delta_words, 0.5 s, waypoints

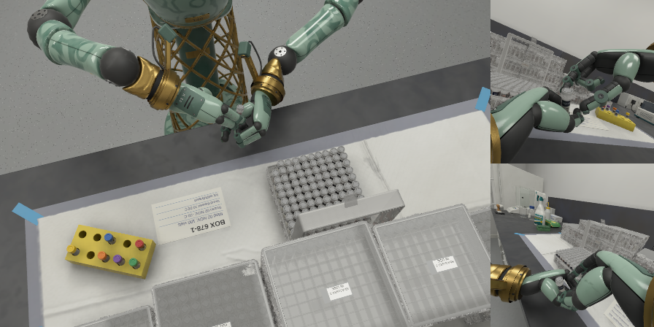R -35 613 397, 49 81 31, 70 -16 -70, 14, tips 13 21 105, 13 58 105, 6 36 61. L -53 660 368, -83 29 -48, -42 26 87, 0, tips 25 -47 94, 18 -38 54, 4 -34 54. Camera 705, -2 90 44, 100 2 0

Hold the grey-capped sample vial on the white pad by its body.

R right 7 up 2 away 10 tipaway 4 cw 15 tipright 9 open 1t500499500i500500500m500500501 L right 0t498490495i500506499m500500500
